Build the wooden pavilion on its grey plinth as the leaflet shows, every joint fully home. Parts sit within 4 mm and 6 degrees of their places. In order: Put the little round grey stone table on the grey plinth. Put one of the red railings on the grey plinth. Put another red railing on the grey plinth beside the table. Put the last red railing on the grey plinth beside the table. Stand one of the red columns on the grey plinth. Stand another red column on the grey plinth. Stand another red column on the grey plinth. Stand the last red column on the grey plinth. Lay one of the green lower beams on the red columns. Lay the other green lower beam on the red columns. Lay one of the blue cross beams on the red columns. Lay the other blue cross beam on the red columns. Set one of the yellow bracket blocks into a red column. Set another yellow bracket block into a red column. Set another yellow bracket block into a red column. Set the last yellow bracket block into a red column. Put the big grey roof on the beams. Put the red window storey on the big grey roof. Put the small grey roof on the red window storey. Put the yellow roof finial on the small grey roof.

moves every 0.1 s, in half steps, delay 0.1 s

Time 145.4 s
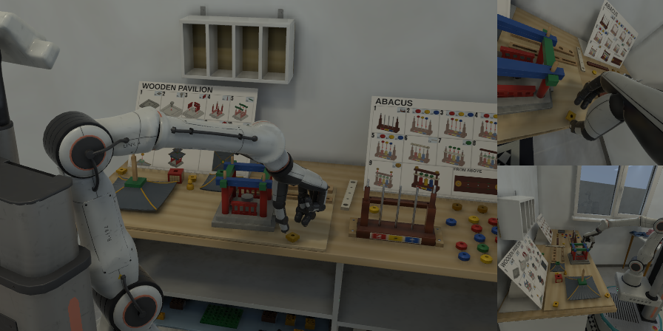C522 R534667563500600500574500567040t521536676i534597678m509597678r486557594l469556585e430582481

R502536499
R500530500t500502500i500498500m500498500
R500518500t500504500i500496500m500495500
R500510500i500496500
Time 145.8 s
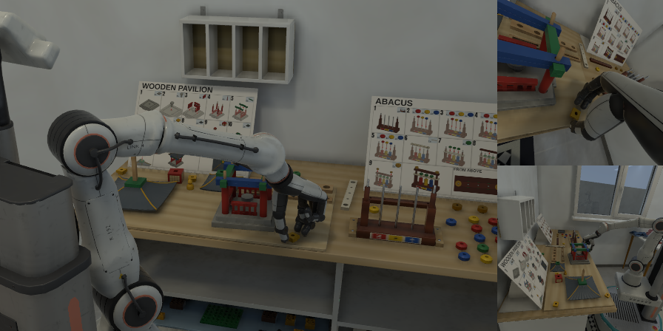C522 R534674563500600500574500567040t521536676i534597678m509597678r486557594l469556585e431582482

Rt500504500i500496500m500495500
Ri500496500m500495500
Rt500504500i500496500m500495500
Rt500504500i500495500m500495500
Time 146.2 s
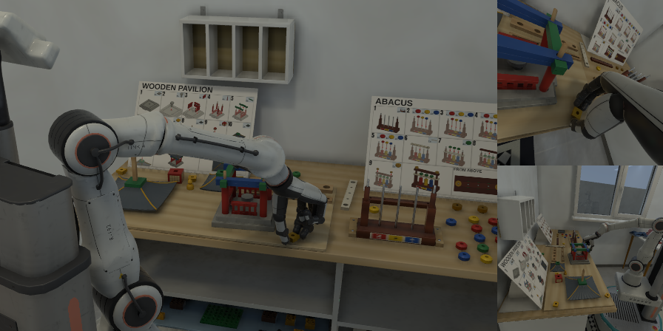C522 R534676563500600500574500567030t522539676i534591678m509590678r486557594l469556585e431582482

Rt500505500i500495500m500495500
Rt500506500i500495500m500495500
Rt500507500i500495500m500495500
Rt500505499i500499500m500499500
